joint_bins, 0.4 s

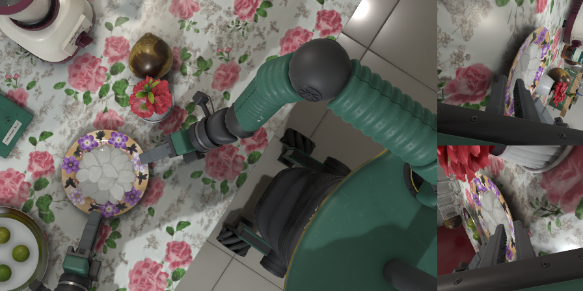R joints 1 66 19 108 141 40 -101, 557 84 35, 51 66 -54, -33 -43 -84, 15. L joints 53 83 37 70 20 53 -33, 581 267 32, 31 -78 -55, 21 -50 84, 14. Torso joints 630. Base. Camera 403 17 1324, 3 -3 -100, -84 -54 -1

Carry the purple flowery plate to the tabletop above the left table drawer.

143 89 137 161 123 121 136 34 140 99 131 144 130 140 138 32 128 128 128 128
